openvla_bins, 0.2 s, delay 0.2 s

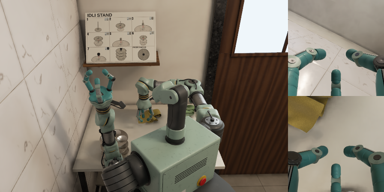R 2 141 1463, 2 86 50, 24 48 -84, 32, tips 0 -24 147, 20 12 146, -20 12 147. L -162 -70 808, 2 -68 -74, 80 -44 42, 40, tips 0 28 146, 24 -14 147, -24 -14 146. Base. Camera 959, -2 -86 -51

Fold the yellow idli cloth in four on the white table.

131 122 150 129 120 123 57 128 128 128 128 128 128 128 128 128 128 128 128 128 128 128 72 128 128 128 128 128 128 128 128 128 128 128 128
